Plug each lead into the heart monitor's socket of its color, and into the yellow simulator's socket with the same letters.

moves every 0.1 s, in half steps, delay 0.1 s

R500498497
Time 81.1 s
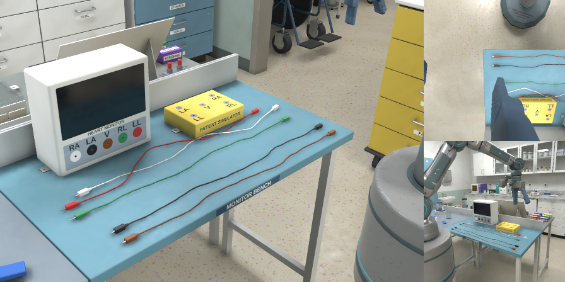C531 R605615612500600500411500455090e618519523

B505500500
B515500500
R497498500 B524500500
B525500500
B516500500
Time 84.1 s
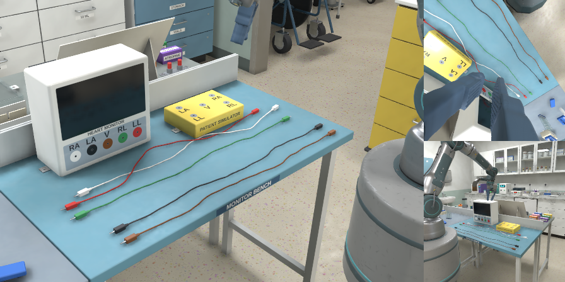C531 R521618575475596489477483404017e593515515

R403502439499470513500
R402502440499470513500
R402500440499470513500
R403500439500468511500
R403502439502468513500
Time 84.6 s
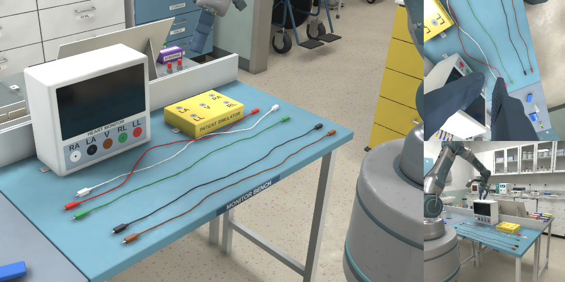C531 R495619560470594481505482402017e581519514

R403502439500468514500
R404500440499470513500
R404500440499470513500
R404500440499470513500
R406502439499470513500
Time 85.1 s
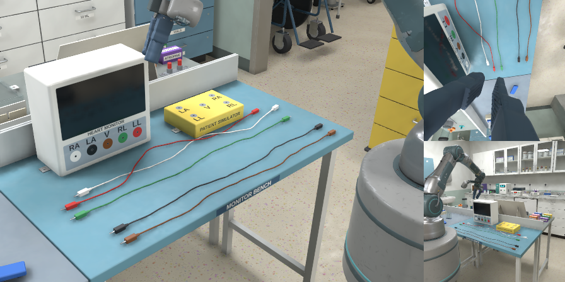C531 R469621545468591472534484407017e567527513

R406500439499470513500
R406500439500468514500
R407500440502470513500
R412500445500472511500
R423500450499476510500
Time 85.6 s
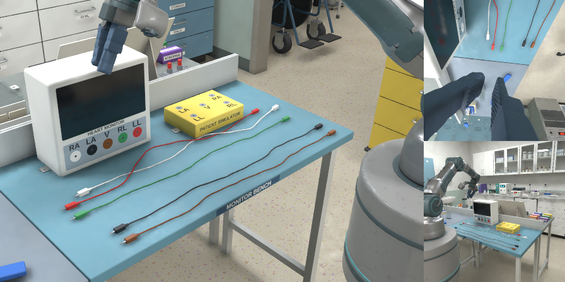C531 R444622529468588464560489421017e550542512

R437500458499480510500
R454498469499488507500
R469498478500494506500
R486498489500498503500
hold
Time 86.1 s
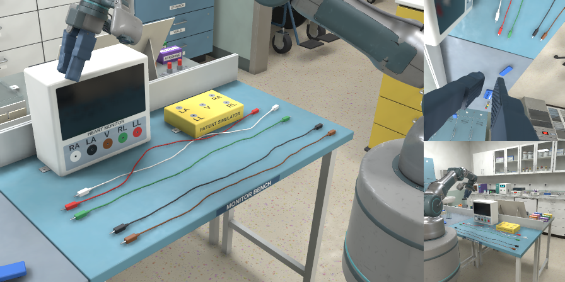C531 R430622521469586459570492429017e539559511

R504496499
hold
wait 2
R506496497
R508494497
hold
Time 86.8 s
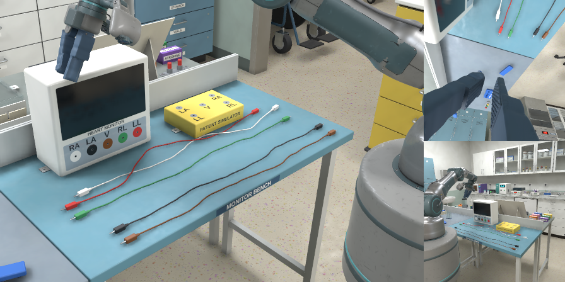C531 R430622521469586459570492429017e538560511

hold
hold
hold
R504504499e494520503
R504514499e494530503
R504528499e494542503
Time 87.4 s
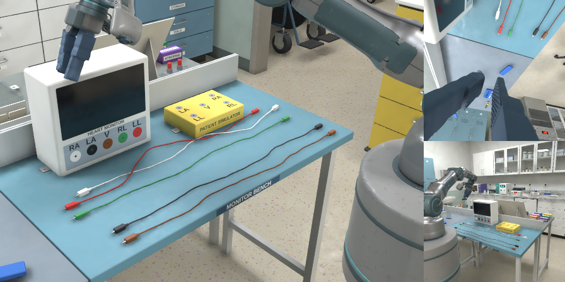C531 R430622521468586459570492429017e538559511

R504536499e494550503
R504546499e494554503
R504546499e494554503
R504544499e496552501
R504540499e496552501
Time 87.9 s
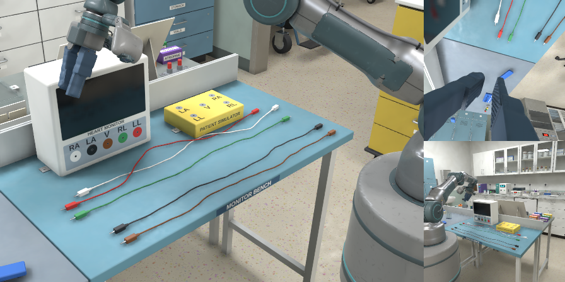C531 R430633521469586459570492429017e538569511

R504536499e496552501
R504536499e496552501
R504540499e496554501
R504540499e496554501
R504540499e496554501
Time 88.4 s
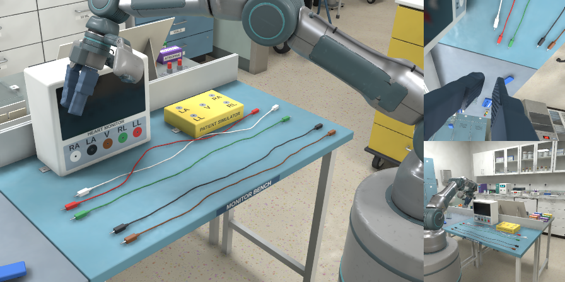C531 R430644521468586459570492429017e538580511

R504536499e496554501
R504538499e496556501
R504544499e494558503
R504546499e494558503
R504542499e494556503
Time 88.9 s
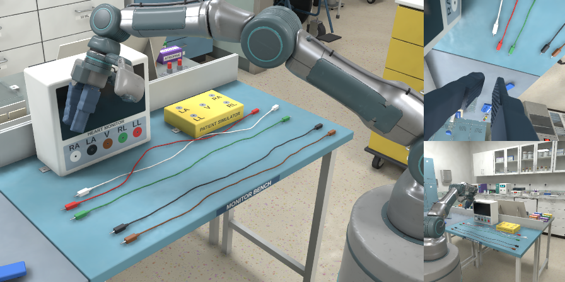C531 R430655521468586459570492429017e538591511

R504540499e496554501
R504540499e496554501
R503542500e494556503
R503540500e494554503
R504538499e496552501
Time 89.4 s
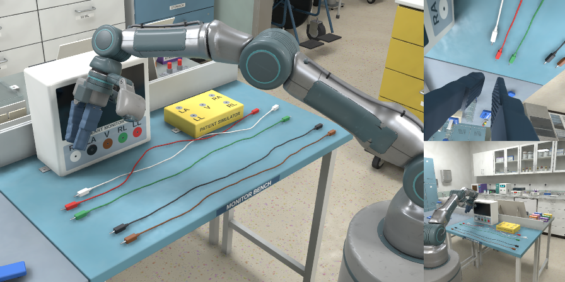C531 R430667521468586459570492429017e538603511

R504534499e496552501
R503526497e496552501
R503516497e496538501
R504504499
hold
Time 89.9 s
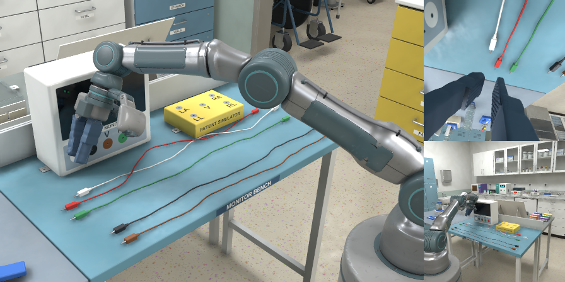C531 R430676521469586459570492429017e538613511

hold
hold
hold
R503518500
R503540503
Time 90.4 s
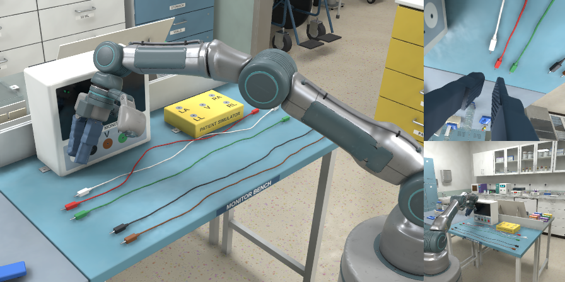C531 R430676521468586459570492429017e538613511

R503554506500498500500
R504552507
R504542504
R504530504
R504514501
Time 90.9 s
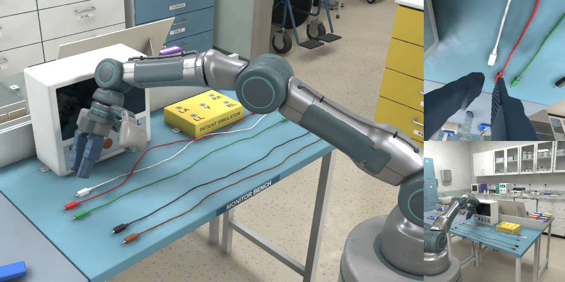C531 R430688522469586459571492430017e537617512

hold
hold
hold
R501516499499500501500
R500534497
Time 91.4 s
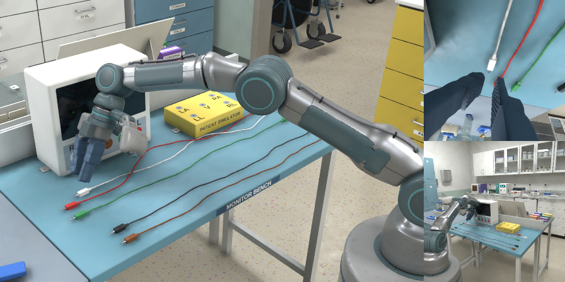C531 R430690522469586459571492430017e537617512

R501542499
R501532499
R503518500
hold
hold
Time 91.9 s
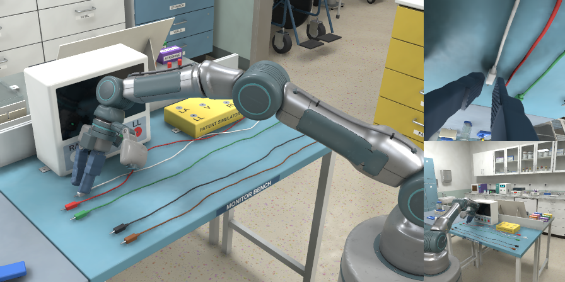C531 R430699522468585458571492430017e536621513

R504496499
hold
R504500499
R504502499
R504504499
R503504497
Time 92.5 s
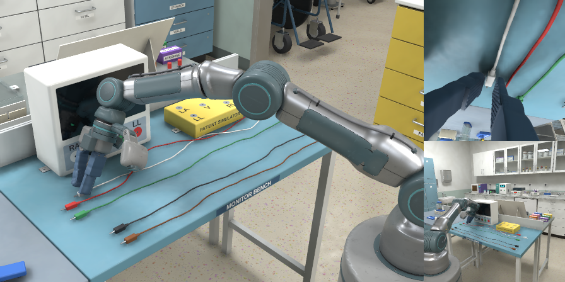C531 R430700522468585458571492430017e536621513

R503504497
R503504497
R504496499
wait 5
R503498500
R501500501503498500483
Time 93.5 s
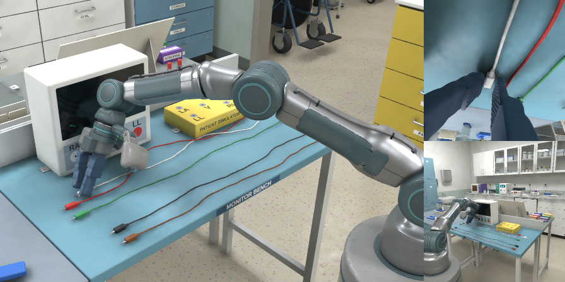C531 R430700522468585458571492430017e536621513

hold
hold
R503500500
hold
hold
R503482500500506500500
